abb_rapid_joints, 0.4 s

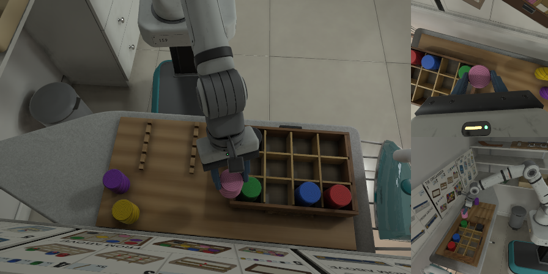R joints -13 33 82 0 41 -1, 736 154 1051, 40 9 -91, 23 -97 0, 51. Torso joints 495. Base. Camera 892 113 1649, -39 -2 -92, 3 100 -3
MoveAbsJ [-12.8,33.3,82.0,0.4,40.5,-1.0], vmax, fine, tool0;
g_MoveTo 50.7;
Set_torso [494.9];
Set_base [0.0,0.0,0.0];

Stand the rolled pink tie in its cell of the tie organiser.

MoveAbsJ [-21.7,30.1,87.3,-1.7,38.8,3.5], vmax, fine, tool0;
g_MoveTo 44.8;
Set_base [0.2,0.0,0.0];
